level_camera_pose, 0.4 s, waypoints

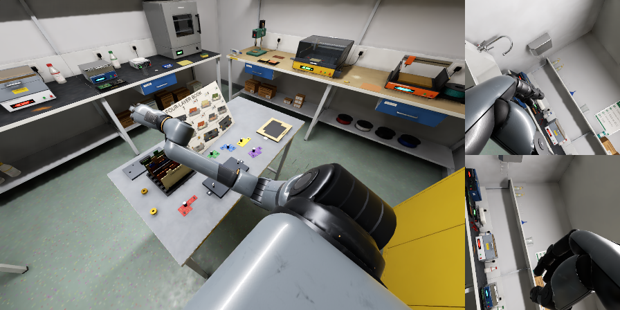R -352 346 529, -50 39 77, -75 -65 -16, 15, tips 16 31 123, 25 63 125, 6 62 124, -13 40 67. L -546 212 -264, -20 -15 97, 98 -1 20, 96, tips 17 13 122, 29 -106 123, 6 -107 125, -18 -107 121. Base. Head -44 47. Camera 663, 0 73 68, 100 0 0
R412586382450539577425435484015t500500500i500500500m500500500r500500500 L363553184480485597598499520096t500500500i500500500m500500500r500500500 B500500500 E500500

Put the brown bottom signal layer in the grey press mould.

R404604382462575555416447515015r500500499
